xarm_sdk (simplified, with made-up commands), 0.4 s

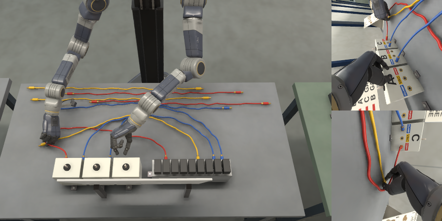R 593 -450 15, 39 -61 -69, 86 50 4, 0, tips 15 38 123, 15 61 125, 6 44 64, -10 43 57, -22 42 52. L 679 -95 114, 73 -3 -68, 0 100 -4, 7, tips 15 -31 124, 15 -63 126, 6 -44 74, -9 -40 66, -21 -39 59. Base. Camera 1076 81 1202, -47 1 -88, 1 100 0
right.set_servo_cartesian([593.3, -450.3, 15.5, 176.5, 46.2, 117.8])
right.set_gripper_position(0)
right.move_thumb(15.2, 38.3, 123.1)
right.move_index(15.5, 60.8, 125.4)
right.move_middle(6.2, 44.4, 64.3)
right.move_ring(-9.8, 42.5, 57.4)
right.move_little(-21.7, 41.6, 52.4)
left.set_servo_cartesian([679.4, -94.6, 113.7, -176.7, 47.2, -177.8])
left.set_gripper_position(61)
left.move_thumb(14.6, -31.2, 124.5)
left.move_index(15.4, -62.7, 125.8)
left.move_middle(6.2, -43.6, 73.9)
left.move_ring(-9.5, -40.5, 65.7)
left.move_little(-21.5, -38.7, 59.2)
base.move(0.0, 0.0, 0.0)

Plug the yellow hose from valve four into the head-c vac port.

right.set_servo_cartesian([592.5, -451.0, 14.6, 176.5, 46.1, 117.8])
right.set_gripper_position(100)
right.move_thumb(14.6, 26.9, 124.8)
right.move_index(14.7, 64.8, 125.5)
right.move_middle(6.2, 43.0, 74.5)
right.move_ring(-9.7, 39.5, 65.2)
right.move_little(-20.7, 39.6, 59.4)
left.set_servo_cartesian([679.5, -94.7, 113.6, -176.7, 47.2, -177.8])
left.set_gripper_position(62)
left.move_thumb(14.9, -30.5, 124.4)
left.move_index(14.7, -63.4, 125.9)
left.move_middle(5.8, -43.1, 73.3)
left.move_ring(-9.5, -40.5, 65.6)
left.move_little(-21.1, -38.8, 58.7)
